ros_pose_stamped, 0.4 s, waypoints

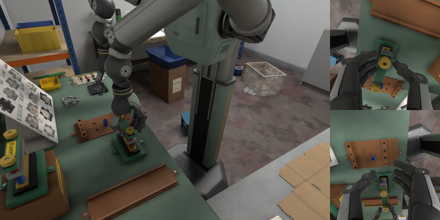R 423 -144 185, 0 -1 -100, -98 21 0, 39, tips 0 -29 145, 23 28 147, 0 28 147, -23 28 147. L 491 86 140, -3 1 -100, 100 0 -3, 36, tips 0 28 145, 23 -25 146, 0 -26 147, -23 -25 146. Base. Camera 750 564 600, -54 -61 -58, -75 66 0
right_pose: {position: {x: 0.4231, y: -0.1438, z: 0.1848}, orientation: {x: 0.626, y: -0.779, z: 0.003, w: 0.001}}
right_gripper: {position: 0.0388}
right_thumb: {thumb_x: 0.0000, thumb_y: -0.0289, thumb_z: 0.1447}
right_index: {index_x: 0.0230, index_y: 0.0276, index_z: 0.1467}
right_middle: {middle_x: 0.0000, middle_y: 0.0276, middle_z: 0.1467}
right_ring: {ring_x: -0.0230, ring_y: 0.0276, ring_z: 0.1467}
left_pose: {position: {x: 0.4911, y: 0.0858, z: 0.1397}, orientation: {x: -0.706, y: -0.708, z: 0.007, w: 0.016}}
left_gripper: {position: 0.0358}
left_thumb: {thumb_x: 0.0000, thumb_y: 0.0276, thumb_z: 0.1445}
left_index: {index_x: 0.0230, index_y: -0.0251, index_z: 0.1462}
left_middle: {middle_x: 0.0000, middle_y: -0.0259, middle_z: 0.1465}
left_ring: {ring_x: -0.0230, ring_y: -0.0253, ring_z: 0.1465}
base: {forward: 0.0000, left: 0.0000, turn_left: 0.000}

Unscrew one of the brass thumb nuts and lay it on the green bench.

right_pose: {position: {x: 0.4230, y: -0.1437, z: 0.1846}, orientation: {x: 0.627, y: -0.779, z: 0.003, w: 0.001}}
right_gripper: {position: 0.0387}
right_thumb: {thumb_x: 0.0000, thumb_y: -0.0291, thumb_z: 0.1448}
right_index: {index_x: 0.0230, index_y: 0.0274, index_z: 0.1467}
right_middle: {middle_x: 0.0000, middle_y: 0.0274, middle_z: 0.1467}
right_ring: {ring_x: -0.0230, ring_y: 0.0274, ring_z: 0.1467}
left_pose: {position: {x: 0.4910, y: 0.0853, z: 0.1392}, orientation: {x: -0.954, y: -0.299, z: 0.004, w: 0.024}}
left_gripper: {position: 0.0362}
left_thumb: {thumb_x: 0.0000, thumb_y: 0.0280, thumb_z: 0.1442}
left_index: {index_x: 0.0230, index_y: -0.0254, index_z: 0.1460}
left_ring: {ring_x: -0.0230, ring_y: -0.0254, ring_z: 0.1464}
base: {forward: -0.0001, left: -0.0001, turn_left: 0.000}
